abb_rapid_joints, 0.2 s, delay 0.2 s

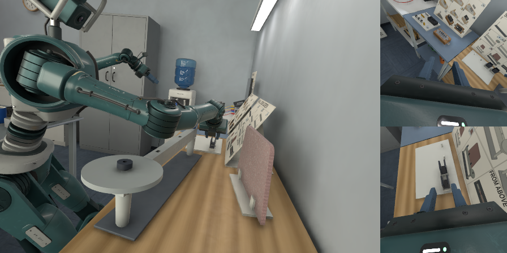R joints 73 24 -74 68 -88 48 -27, 641 -16 91, 35 65 -67, 88 -48 0, 37. L joints 99 97 -76 129 -113 68 45, 444 425 290, 81 13 -57, 16 -99 0, 44. Torso joints 351. Base. Camera 210 -868 337, 34 91 -22, 94 -33 11
T_ROB_R: MoveAbsJ [72.9,23.7,-74.0,67.8,-88.3,48.0,-26.7], vmax, fine, tool0;
T_ROB_R: g_MoveTo 37.0;
T_ROB_L: MoveAbsJ [99.2,97.1,-75.7,128.8,-113.1,67.5,44.6], vmax, fine, tool0;
T_ROB_L: g_MoveTo 44.0;
Set_torso [351.2];
Set_base [0.0,0.0,0.0];

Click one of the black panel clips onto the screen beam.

T_ROB_R: MoveAbsJ [72.1,20.7,-74.1,63.5,-88.2,47.0,-28.7], vmax, fine, tool0;
T_ROB_L: MoveAbsJ [99.1,97.1,-75.7,128.7,-113.1,67.4,44.6], vmax, fine, tool0;
